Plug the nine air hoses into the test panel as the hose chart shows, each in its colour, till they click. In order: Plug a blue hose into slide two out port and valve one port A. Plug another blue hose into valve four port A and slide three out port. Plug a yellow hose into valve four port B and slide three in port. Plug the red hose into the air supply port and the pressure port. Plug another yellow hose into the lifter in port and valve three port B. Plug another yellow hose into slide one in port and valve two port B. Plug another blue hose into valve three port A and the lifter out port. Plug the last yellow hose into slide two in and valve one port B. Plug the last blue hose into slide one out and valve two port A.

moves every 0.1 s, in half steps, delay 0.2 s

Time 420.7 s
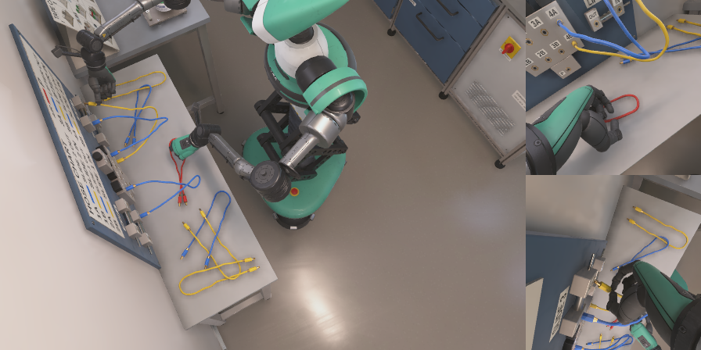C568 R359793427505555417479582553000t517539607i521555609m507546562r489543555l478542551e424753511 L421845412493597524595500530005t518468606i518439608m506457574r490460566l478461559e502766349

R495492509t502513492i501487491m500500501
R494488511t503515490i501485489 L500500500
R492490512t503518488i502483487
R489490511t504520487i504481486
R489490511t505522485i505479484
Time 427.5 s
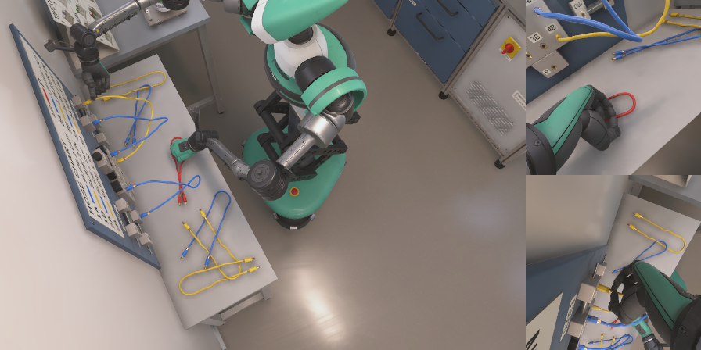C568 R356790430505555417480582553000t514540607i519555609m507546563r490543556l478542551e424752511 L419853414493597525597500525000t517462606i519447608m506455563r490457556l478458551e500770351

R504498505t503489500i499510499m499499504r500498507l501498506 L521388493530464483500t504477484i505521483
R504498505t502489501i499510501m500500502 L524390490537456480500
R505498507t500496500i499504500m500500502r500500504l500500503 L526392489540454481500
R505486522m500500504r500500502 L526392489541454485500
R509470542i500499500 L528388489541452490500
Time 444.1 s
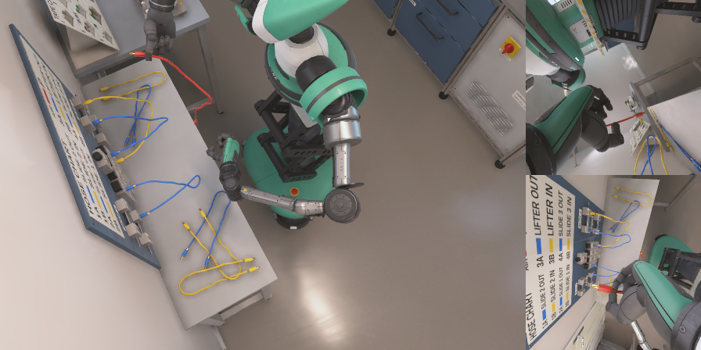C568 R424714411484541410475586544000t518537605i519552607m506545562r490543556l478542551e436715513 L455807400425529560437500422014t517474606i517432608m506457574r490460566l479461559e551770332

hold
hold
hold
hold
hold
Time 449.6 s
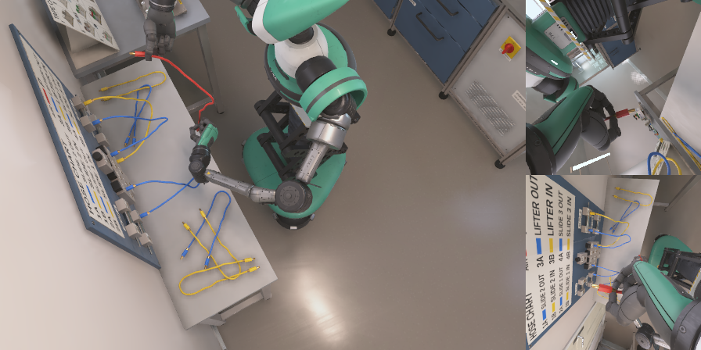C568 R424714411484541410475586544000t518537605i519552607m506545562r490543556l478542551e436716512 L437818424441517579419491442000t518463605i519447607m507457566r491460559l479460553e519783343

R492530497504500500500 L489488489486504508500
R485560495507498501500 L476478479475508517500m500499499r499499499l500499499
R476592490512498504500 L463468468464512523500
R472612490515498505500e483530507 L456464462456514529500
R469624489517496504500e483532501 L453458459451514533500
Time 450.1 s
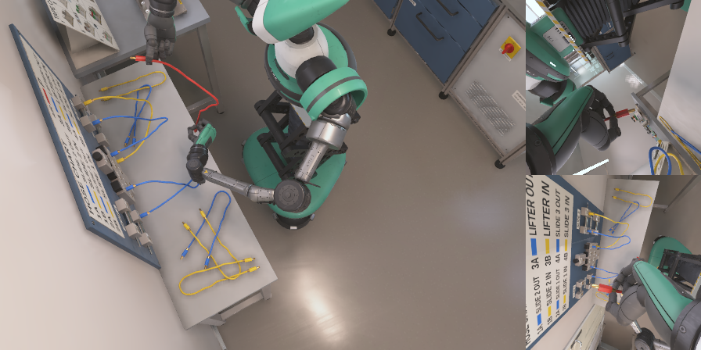C568 R422724410484545412474584547000t518537605i519552607m506545562r490543556l478542551e434719513 L433814420443523579418474448000t518463605i519447607m507456563r490458556l478458551e515777342

R472624490517496504500e482534499 L452458457449516534500
R472626490517496504500e482536492 L454458456449516534500
R471624488518496506500 L452456457449516534500
R471626488518498506500 L452458457449514534500
R471624488517498504500 L452460457451514533500
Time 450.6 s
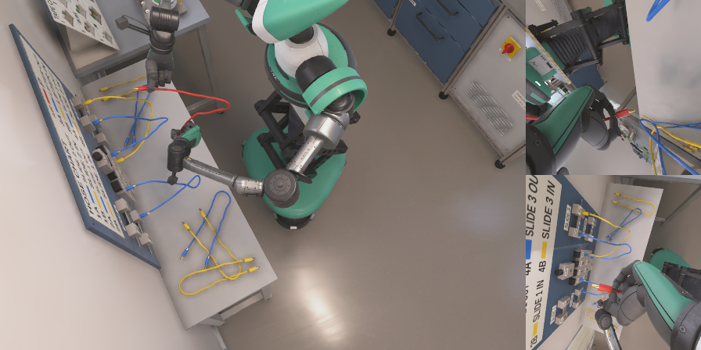C568 R415753408485555418470576557000t518537605i519552607m506545562r490543556l478542551e430728512 L422806410444538574426438475000t518463605i519447608m507456563r490458556l478458551e508760344

R472618490517498504500 L451460455451514533500
R475610491515496505500 L451458455449516534500
R480588493510498504500e492520482 L454458456449516534500
R487564495508498503500 L454460456451514533500
R495530498 L452462457454512530500
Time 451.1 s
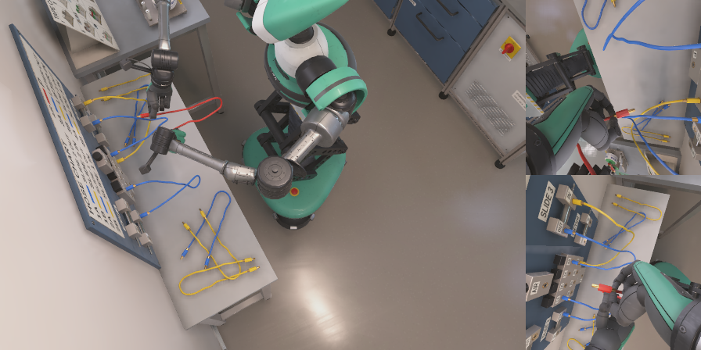C568 R408784405485566426465566566000t518537605i519552607m506545562r490543556l478542551e426736506 L409796398440550562447417517000t518463605i519447608m507456563r490458556l478458551e504748347

Rt502521486 L450468458459512528500
L443478461473508518500
L439488462485504511500
L441496468
L450500473
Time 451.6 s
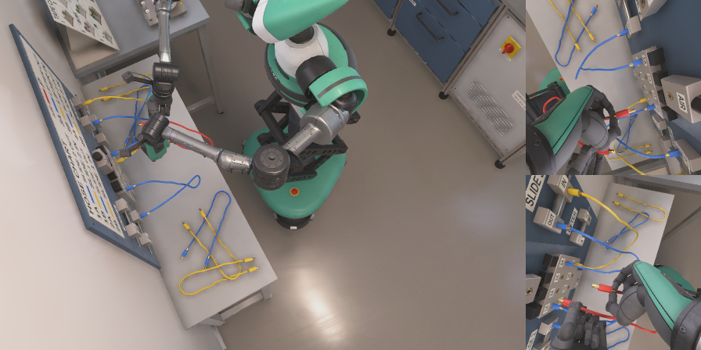C568 R407790405485567428464564567000t518537605i519552607m506545562r490543556l478542551e426737505 L394788386434556551469418549000t518463605i519447608m507456563r490458556l478458551e499742352

L470500484
hold
hold
hold
R500500500
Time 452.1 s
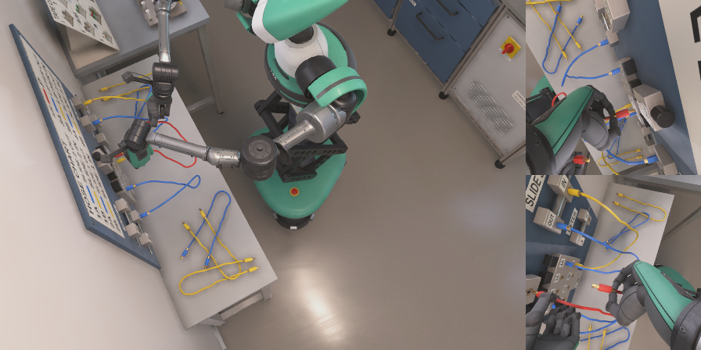C568 R407790405485567428464564567000t518537605i519552607m506545562r490543556l478542551e426737505 L387788383434555551470419550000t518463605i519447608m507456563r490458556l478458551e495744357

hold
hold
R498500501
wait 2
R500500500
hold
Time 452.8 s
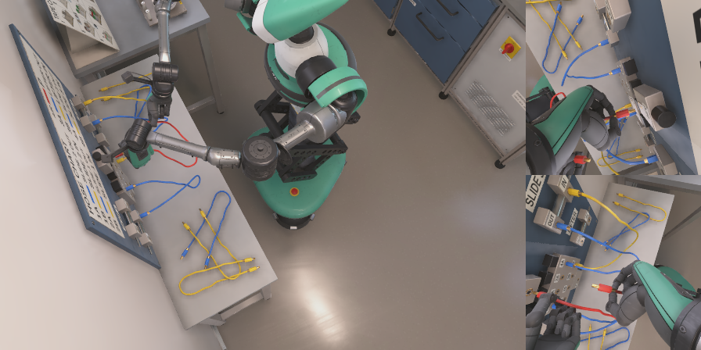C568 R407790405485567428464564567000t518537605i519552607m506545562r490543556l478542551e426737505 L387788382434555551470418549000t518463605i519447608m507456563r490458556l478458551e495744356

hold
L497498499501492497500
L495498498502484495500
L493498499503482492500
L492498497502484495500
L490498496501490497500
L489500494
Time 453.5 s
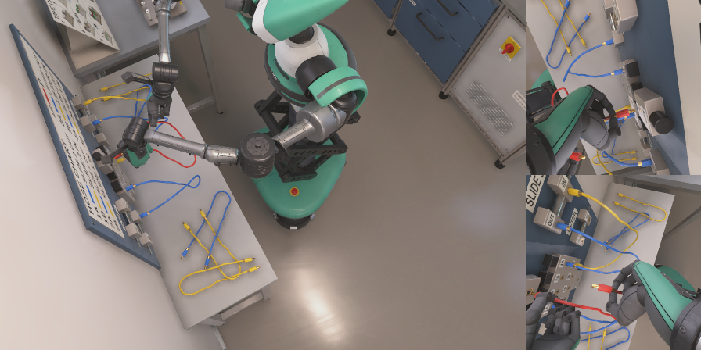C568 R407790405485567428464564567000t518537605i519552607m506545562r490543556l478542551e426737505 L386788381431557544461419544000t518463605i519447608m507456563r490458556l478458551e493743359

L489500494
L489498494
L492494492
L497492486
L496494484
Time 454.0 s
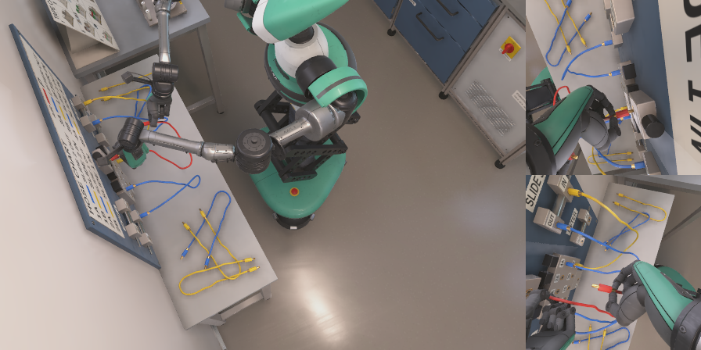C568 R407790405485567428464564567000t518537605i519552607m506545562r490543556l478542551e426737505 L383788381431557544460419543000t518463605i519447608m507456563r490458556l478458551e490744362

L493496488
L487498488
L484498487
L480498482
L475498480
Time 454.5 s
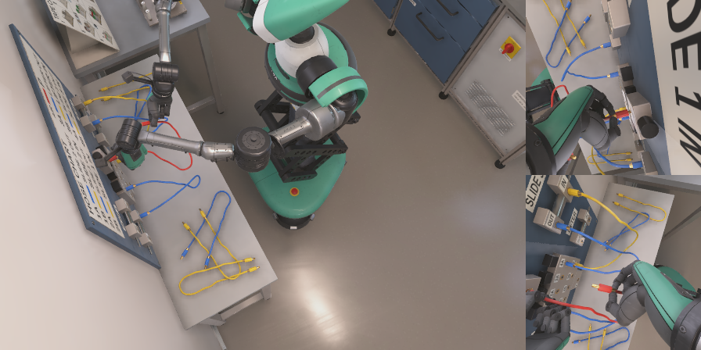C568 R407789405485567428464564567000t518537605i519552607m506545562r490543556l478542551e426737505 L383787379431557544460419544000t517462605i519447608m507456563r490458556l478458551e490744363

L476498479
L480498482
L484496483
hold
hold
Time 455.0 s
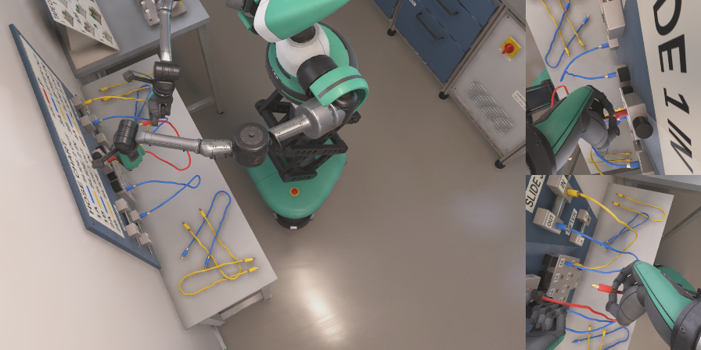C568 R408789405485567427464564567000t518537605i519552607m506545562r490543556l478542551e426737505 L382787378431558544460419543000t517461605i519445608m507456563r490458556l478458551e488744366

L490496487
L499498492
L507498495
L511498500
L511496500
L509496501
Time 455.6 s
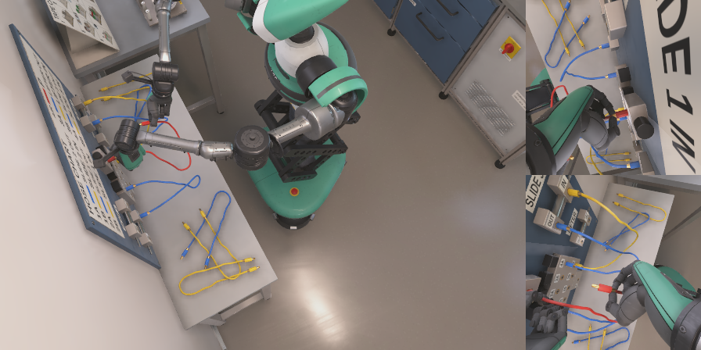C568 R407790405485567428464564567000t518537605i519552607m506545562r490543556l478542551e426737505 L382787378430557543460419543000t517462605i519446608m507456563r490458556l478458551e490743362

hold
Lt504479486i505522484r500499499
hold
R516508508499502498500 L504496500t504482488i505519486r500499500
R539526521498502496500 L500498500t502492496i502508493m500501504r500500503l501502503
